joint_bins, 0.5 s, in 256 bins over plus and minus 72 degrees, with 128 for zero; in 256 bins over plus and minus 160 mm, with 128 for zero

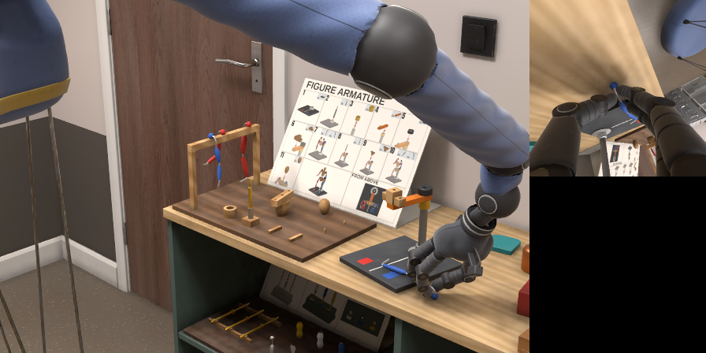R joints 34 70 -64 72 -51 22 -46, 622 -648 33, 15 49 -86, -69 67 27, 8, tips 0 -13 174, 15 8 179, -15 27 178. Torso joints 922. Base. Camera -769 -1289 825, 75 56 -35, 60 -80 -1

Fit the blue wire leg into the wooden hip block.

128 128 128 127 128 129 127 6 128 133 128 128 127 128 128 128 128 128 128 128 128
